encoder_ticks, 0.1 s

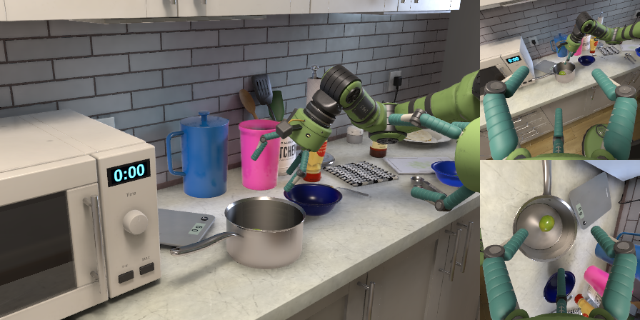R joints 36 56 -26 127 -133 101 -35, 491 -303 185, 52 -11 -85, 83 -19 53, 102. L joints 24 26 13 141 -84 84 9, 374 95 367, 32 -93 -18, -87 -36 32, 102. Torso joints 836. Camera 648 662 545, -8 -94 -32, -100 8 1
2460,2683,1756,3498,532,3199,1645,102,2317,2349,2201,3648,1092,3001,2150,102,836

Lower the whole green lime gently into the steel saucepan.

done
